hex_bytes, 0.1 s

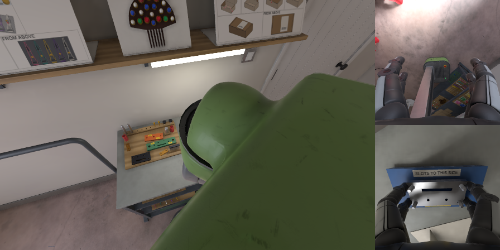R 194 791 668, 0 100 0, 100 0 -7, 111, tips 18 -65 148, 18 63 147, -18 63 147, -18 -64 147. L -299 599 -563, 1 100 0, -82 0 58, 126, tips 18 74 147, 18 -74 147, -18 -74 147, -18 74 147. Base. Head -60 52. Camera 1659, 0 79 62, 100 0 0

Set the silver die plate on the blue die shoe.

80280181D8008008003C0800800800800800800800800800800800800800800800800800800000800800800800800800800800800800800800800800800800800
